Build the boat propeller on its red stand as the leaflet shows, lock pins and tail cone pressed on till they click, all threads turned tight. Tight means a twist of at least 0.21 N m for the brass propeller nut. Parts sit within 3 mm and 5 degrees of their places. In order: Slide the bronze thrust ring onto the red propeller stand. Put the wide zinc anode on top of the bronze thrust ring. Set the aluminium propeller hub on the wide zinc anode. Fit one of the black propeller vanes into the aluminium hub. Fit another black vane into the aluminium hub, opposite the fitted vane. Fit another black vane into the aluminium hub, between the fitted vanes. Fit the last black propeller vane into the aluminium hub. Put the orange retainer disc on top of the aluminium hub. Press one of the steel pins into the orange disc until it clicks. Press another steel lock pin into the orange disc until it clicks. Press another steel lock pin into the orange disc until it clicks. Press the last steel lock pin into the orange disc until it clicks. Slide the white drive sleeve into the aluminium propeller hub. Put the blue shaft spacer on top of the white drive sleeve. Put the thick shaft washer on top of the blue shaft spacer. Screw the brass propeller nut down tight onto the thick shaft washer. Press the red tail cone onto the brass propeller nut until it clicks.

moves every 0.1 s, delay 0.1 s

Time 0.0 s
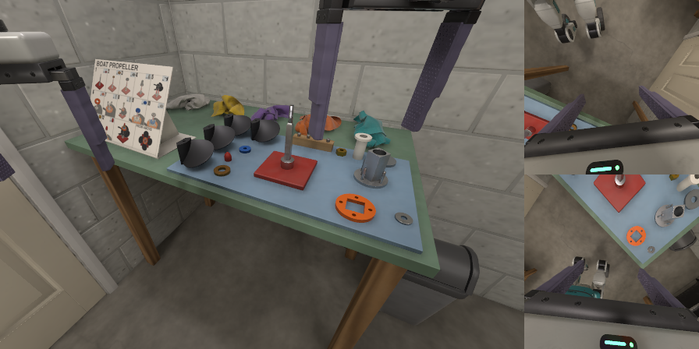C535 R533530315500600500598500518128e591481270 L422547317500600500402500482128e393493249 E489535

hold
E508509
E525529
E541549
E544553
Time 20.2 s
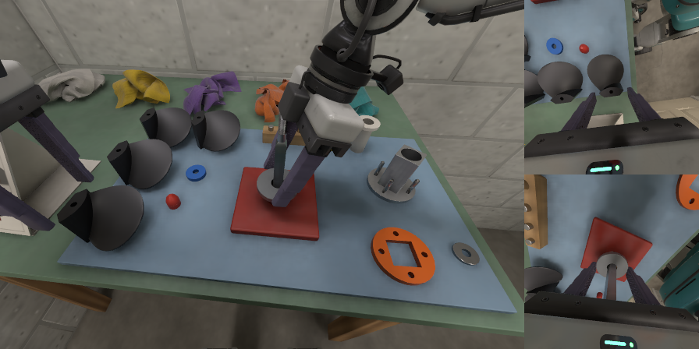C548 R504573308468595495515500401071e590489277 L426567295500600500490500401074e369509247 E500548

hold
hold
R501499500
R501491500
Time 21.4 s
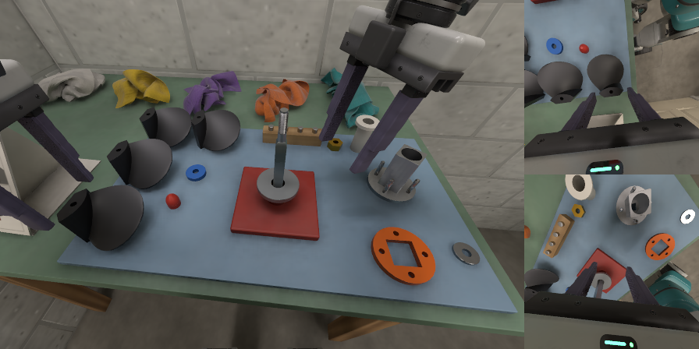C548 R536557313485599493546501411062e603490268 L426566295500600500490500401074e369509247 E500548

R559494510505483491494
R557495511505483491500e518506486
R551498510505485492500e515505486
R534509507504490495500
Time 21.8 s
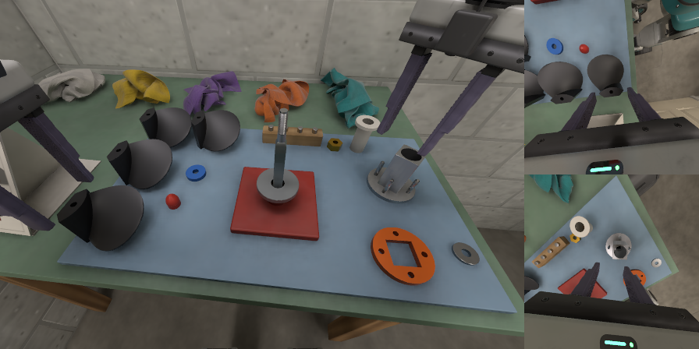C548 R558555316496600497565501424056e610493263 L426567295500600500490500401074e369509247 E500548

R517519503502495497500
R507517502
R502510501
R500504500
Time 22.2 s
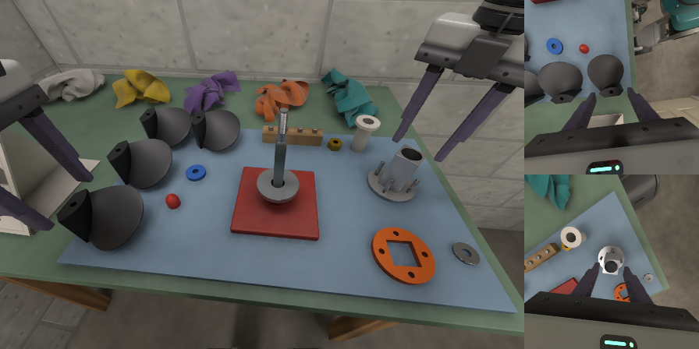C548 R565561318499600500570500429056e614497261 L426566295500600499490499401074e369509247 E500548

R500502500
hold
hold
hold
R499507500
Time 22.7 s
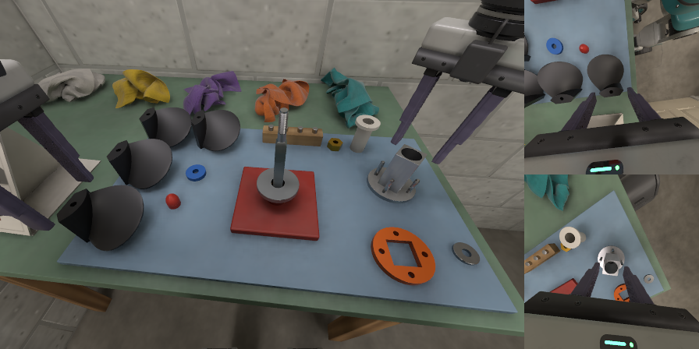C548 R565562318500600500570500428056e615497261 L426566295500600500490500401074e369509247 E500548

R498514500500500499500
R499518500
R499517500
R500513500
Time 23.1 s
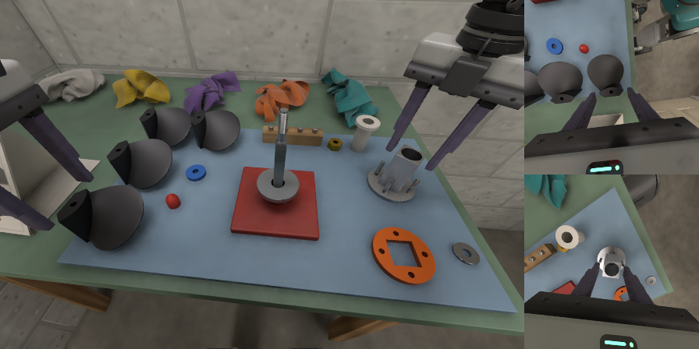C548 R565568318501600500570499428056e615499262 L426566295500600499490500401074e369509247 E500548

R500509500
hold
hold
hold
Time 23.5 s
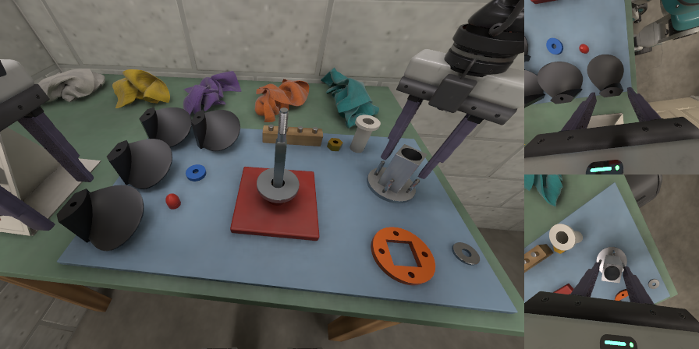C548 R565571318501600500570499428056e615500263 L426566295500600499490500401074e369509247 E500548

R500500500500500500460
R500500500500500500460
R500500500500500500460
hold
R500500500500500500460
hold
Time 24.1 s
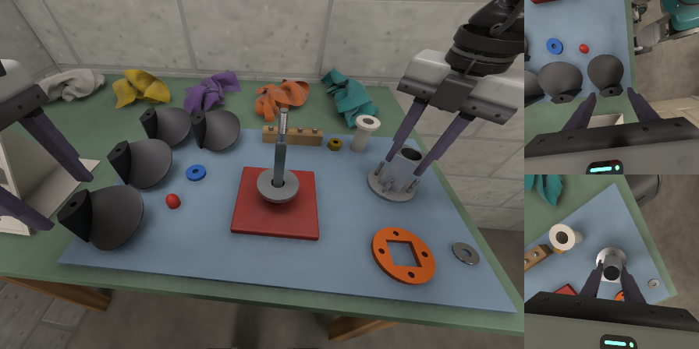C548 R565571318501600500570500428040e615500263 L426566295500600500490500401074e369509247 E500548

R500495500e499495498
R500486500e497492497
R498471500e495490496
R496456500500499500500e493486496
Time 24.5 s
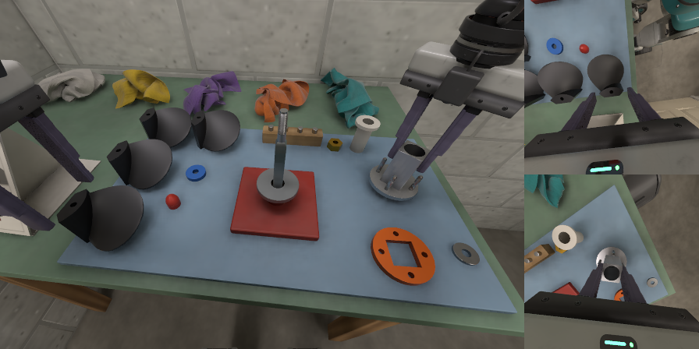C548 R565565318500600500570499428040e614497261 L426566295500600499490499401074e369509247 E500548

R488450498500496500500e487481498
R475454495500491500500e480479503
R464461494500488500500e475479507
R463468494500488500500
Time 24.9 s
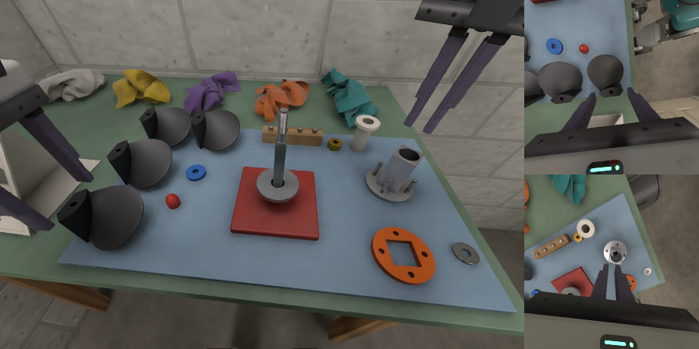C548 R557547316500600500576500435004e609491262 L426566295500600499490499401074e369509247 E500548

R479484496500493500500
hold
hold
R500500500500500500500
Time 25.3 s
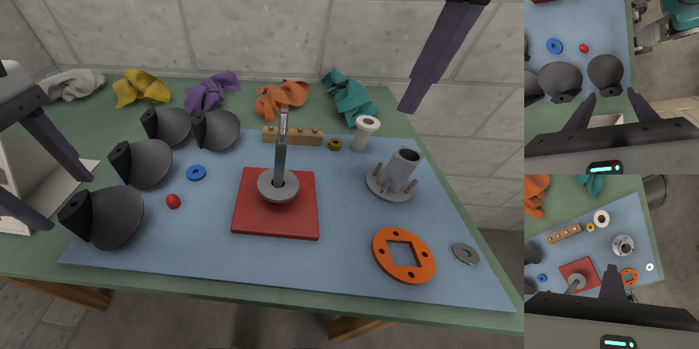C548 R549541315500600500581500442000e603486264 L426567295500600499490499401074e369509247 E500548

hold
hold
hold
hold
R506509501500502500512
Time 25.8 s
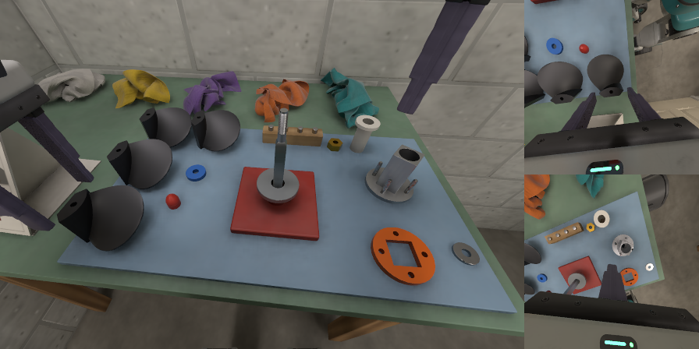C548 R549540315500600500582500442000e602486264 L426567295500600499490500401074e369509247 E500548

R514519502500504500537
R522531504500507500500
R526539505500509500540
R525536505500508500540e518516495
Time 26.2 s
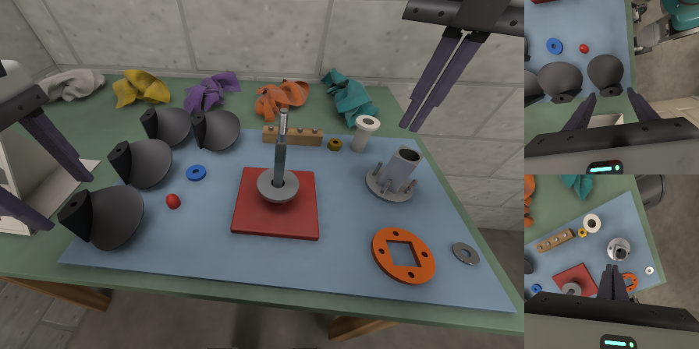C548 R556551316501600500577500436014e607490263 L426567295500600500490500401074e369509247 E500548

R520528504500506500532e513511495
R512517502500504500500
R506509501500503500500
hold
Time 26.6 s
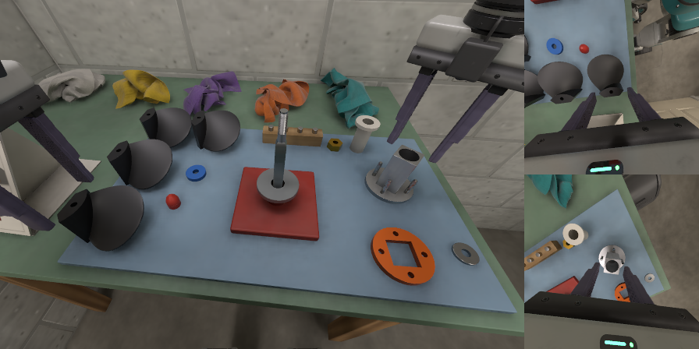C548 R564562318500600500571500430057e613496262 L426567295500600500490500401074e369509247 E500548

R501501500
hold
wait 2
R499507500
R499514499
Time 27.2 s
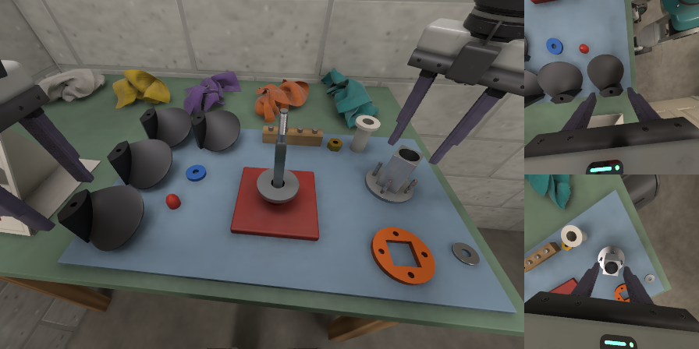C548 R564562318500600500570500429057e614497262 L426567295500600499490500401074e369509247 E500548

R499518499
R500517500500500501500
R500513500
R500508500
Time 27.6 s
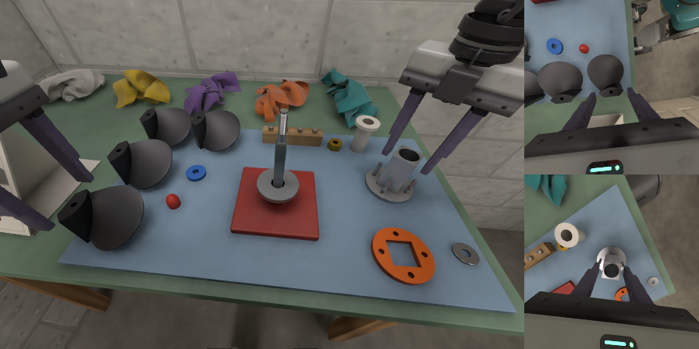C548 R564570317500600500570500429057e615500263 L426567295500600499490500401074e369509247 E500548

R500504500
hold
hold
hold
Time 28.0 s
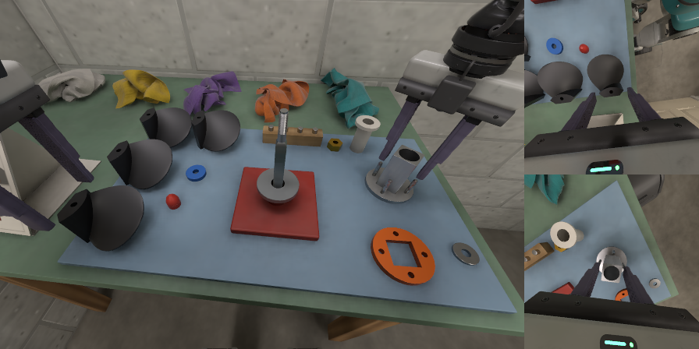C548 R564571317500600500570500429057e615500263 L426567295500600500490500401074e369509247 E500548

R500500500500500500460
R500500501500500500460
R500500501500500500460
R500500500
hold
R500500500500500500460
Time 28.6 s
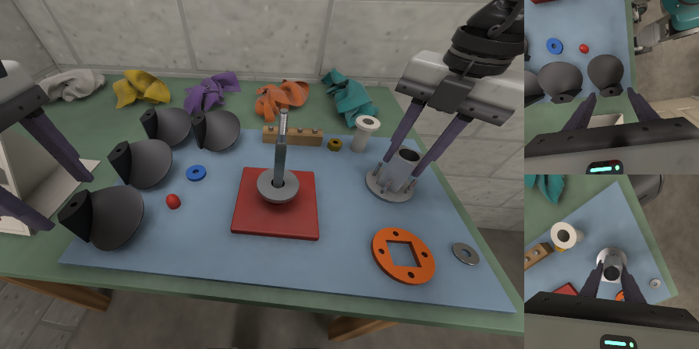C548 R564571318500600500570500429040e615500263 L426567295500600500490500401074e369509247 E500548

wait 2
R500495500
R500485500e497492497
R499471500
R497456499500499500500
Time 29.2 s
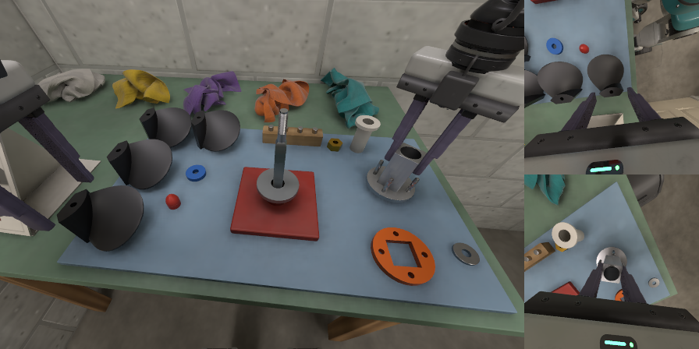C548 R564569317499600500570500429040e615499262 L426567295500600499490499401074e369509247 E500548

R488451498500496499500
R475453496500492499500e479478503
R464458494500488500500e474477506
R458462493500486500500e471479508
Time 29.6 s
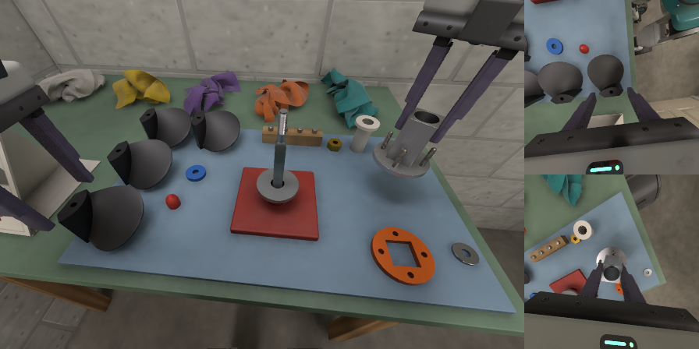C548 R556547316500600499576499436040e606489263 L426567295500600499490499401074e369509247 E500548

R456465493501485500500e469481508
R456466493501485500500e467482508
R456465492500485501500e465483508
R456465492500485501500e463485507
